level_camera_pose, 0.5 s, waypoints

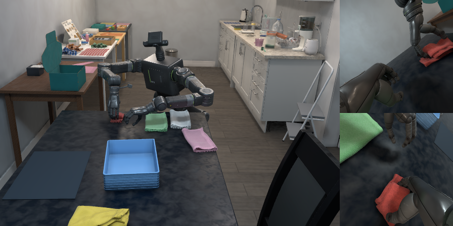R -328 838 2074, -1 92 40, 2 40 -92, 71, tips 15 4 125, 21 90 126, 4 90 125, -13 91 122, -27 92 108. L -221 826 1899, -45 89 -6, 88 45 11, 30, tips 15 -24 124, 21 -69 125, 4 -69 125, -12 -69 122, -28 -71 109. Base. Camera 1632, 1 37 93, 100 -2 0
R418709768499592540502540408071t500500500i500500500m500500500r500500500l500500500 L445706725455589494588545511030t500500500i500500500m500500500r500500500l500500500 B500500500

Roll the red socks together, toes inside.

R419709754499590545503545411069t500501500r500496500l500498500 Lt500501500
